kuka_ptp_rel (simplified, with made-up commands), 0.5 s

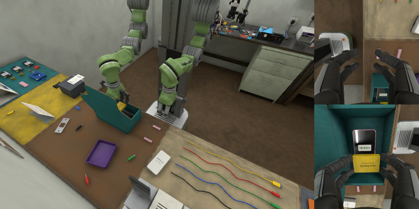R joints -20 14 56 38 126 139 -34, 564 -24 103, 0 0 -100, -100 -1 0, 56, tips 18 -37 146, 18 36 146, -18 36 146, -18 -37 146. L joints 2 -25 86 52 119 148 -63, 473 214 111, 1 0 -100, 100 -1 1, 35, tips 18 25 147, 18 -25 147, -18 -26 147, -18 25 147. Torso joints 742. Base. Camera 936 410 712, -59 -32 -74, -50 87 2

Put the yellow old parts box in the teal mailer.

R: PTP_REL {A1 0.09, A2 1.49, A3 -7.81, A4 2.21, A5 5.13, A6 -7.39, A7 5.55}
R: GRIP(41.8)
L: PTP_REL {A1 0.00, A2 -0.18, A3 0.09, A4 0.12, A5 -0.01, A6 0.02, A7 -0.01}
L: GRIP(34.8)
